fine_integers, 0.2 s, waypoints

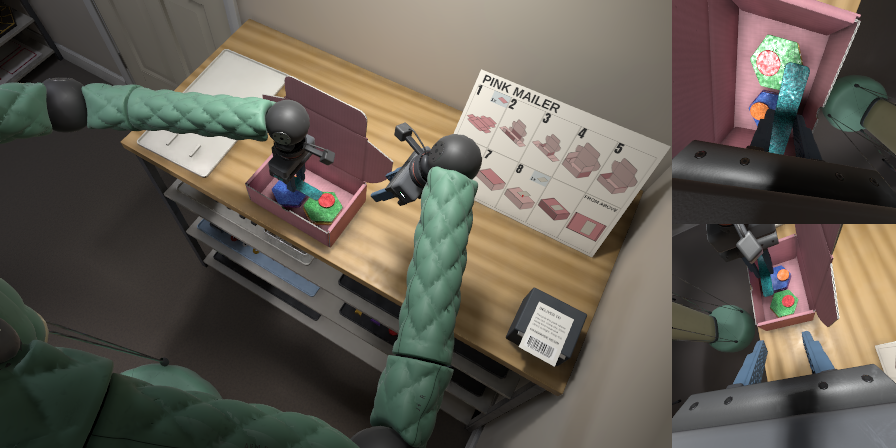R 741 -412 228, -3 58 -82, 100 -2 -6, 50. L 709 -197 117, 0 1 -100, -100 2 0, 27. Base. Camera 216 -647 1095, 40 27 -87, 54 -84 -2
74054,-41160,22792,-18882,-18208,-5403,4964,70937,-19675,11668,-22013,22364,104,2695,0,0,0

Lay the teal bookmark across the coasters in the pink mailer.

74091,-41103,22795,-18886,-18211,-5398,4964,70852,-20435,11617,-22046,22352,60,1906,-2,-7,-6
